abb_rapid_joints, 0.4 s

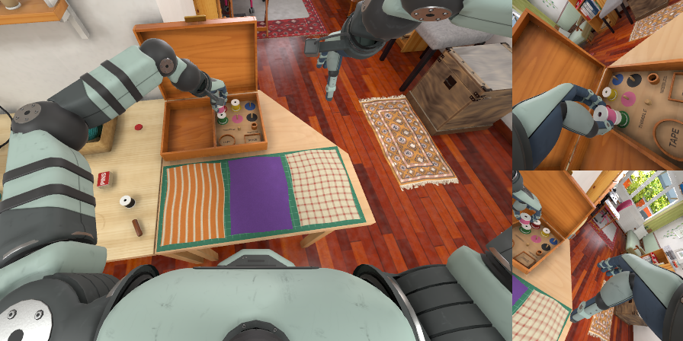R joints 151 31 58 112 65 -13 -12, 489 -145 1067, 0 0 -100, 100 0 0, 81, tips 13 -10 103, 18 89 104, 3 90 105, -11 90 102. L joints 91 31 93 79 60 16 -68, 624 118 862, 0 0 -100, -93 36 0, 24, tips 13 -19 105, 20 -55 105, 5 -56 106, -8 -36 47. Torso joints 647. Base. Head 0 62. Camera 119 0 1360, 47 0 -89, 0 -100 0
T_ROB_R: MoveAbsJ [151.2,30.5,58.5,111.6,65.2,-12.5,-11.9], vmax, fine, tool0;
T_ROB_R: g_MoveTo 80.6;
T_ROB_R: Set_thumb [12.5,-10.3,103.3];
T_ROB_R: Set_index [17.8,89.0,104.3];
T_ROB_R: Set_middle [3.3,89.6,105.3];
T_ROB_R: Set_ring [-10.6,89.9,102.2];
T_ROB_L: MoveAbsJ [91.1,31.0,92.9,78.9,59.6,15.6,-68.2], vmax, fine, tool0;
T_ROB_L: g_MoveTo 23.7;
T_ROB_L: Set_thumb [12.6,-19.0,104.8];
T_ROB_L: Set_index [20.1,-54.7,105.4];
T_ROB_L: Set_middle [5.1,-55.9,105.6];
T_ROB_L: Set_ring [-8.2,-35.8,47.2];
Set_torso [646.7];
Set_base [0.0,0.0,0.0];
Set_head [-0.1,62.1];

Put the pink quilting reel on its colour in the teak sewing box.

T_ROB_R: MoveAbsJ [151.2,30.5,58.5,111.7,65.2,-12.5,-11.9], vmax, fine, tool0;
T_ROB_L: MoveAbsJ [90.0,20.2,89.4,65.3,53.7,10.6,-75.5], vmax, fine, tool0;
T_ROB_L: g_MoveTo 8.5;
T_ROB_L: Set_thumb [13.6,-31.2,102.5];
T_ROB_L: Set_index [19.5,-48.9,103.9];
T_ROB_L: Set_middle [4.9,-49.7,103.0];
T_ROB_L: Set_ring [-8.2,-35.0,47.6];
Set_base [0.1,0.0,0.0];
